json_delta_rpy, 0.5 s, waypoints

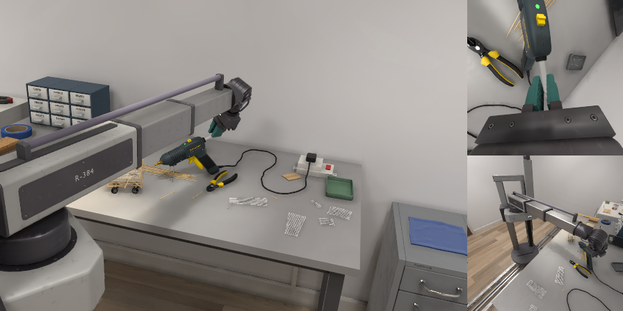R 764 411 162, -9 46 -88, -1 89 46, 10. Base. Camera -108 -730 694, 59 70 -39, 78 -62 7

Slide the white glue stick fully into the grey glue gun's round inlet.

{"arm": {"position": {"x": -15.1, "y": 4.3, "z": -6.2}, "rotation": {"roll": -4.8, "pitch": 1.1, "yaw": -2.1}, "grip": 0.00}, "base": {"forward": -0.1, "left": 0.1, "turn_left": 0.0}}
